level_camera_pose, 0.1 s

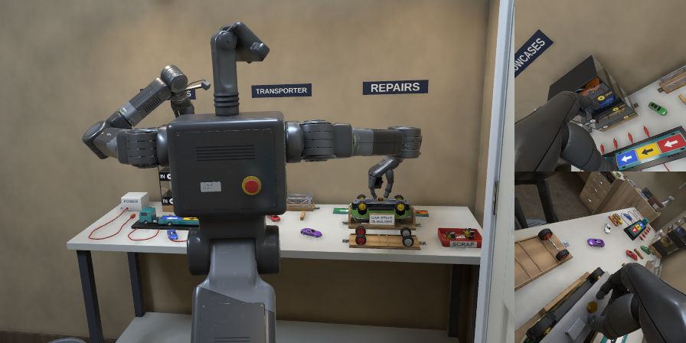R 415 557 1676, -1 100 1, -99 -1 -12, 13, tips 15 27 125, 15 67 125, 6 43 74, -10 40 66, -21 39 59. L -258 304 1731, 0 100 -1, -5 -1 -100, 96, tips 15 12 123, 21 -106 124, 4 -106 125, -13 -107 122, -28 -104 102. Base. Camera 669, -1 26 97, 100 5 0
R604639669499600501401499488013t500500500i500500500m500500500r500500500l500500500 L435576683500600499495499400096t500500500i500500500m500500500r500500500l500500500 B500500500

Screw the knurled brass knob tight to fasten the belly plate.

R604641669500600501405500470013i500499500l501500500 L436576682500600500495500400096
